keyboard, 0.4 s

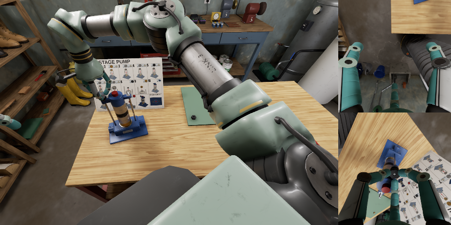R -276 369 430, 0 100 0, -27 0 96, 21, tips 0 -19 146, 16 9 145, -16 9 146. L -411 245 136, 0 100 0, 82 0 57, 142, tips 0 82 147, 71 -41 147, -71 -41 147. Base. Head -35 48. Camera 640, 0 74 67, 100 0 0

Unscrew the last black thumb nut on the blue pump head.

R> r1 e49 z11 thumb 0 -1 0 index 1 1 0
